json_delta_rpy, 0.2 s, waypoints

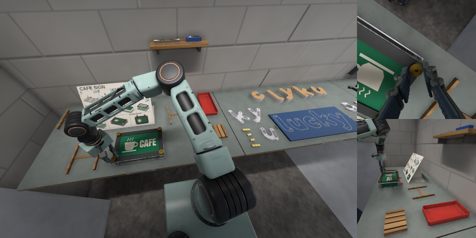R 284 428 89, -1 1 -100, -76 65 2, 25. Base. Head -8 50. Camera -3 123 690, 63 -9 -77, -15 -99 0

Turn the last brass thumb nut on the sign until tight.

{"arm": {"position": {"x": -2.1, "y": 1.0, "z": 0.0}, "rotation": {"roll": 0.0, "pitch": 0.2, "yaw": -28.0}, "grip": 0.00}, "base": {"forward": -0.1, "left": 0.1, "turn_left": 0.0}}
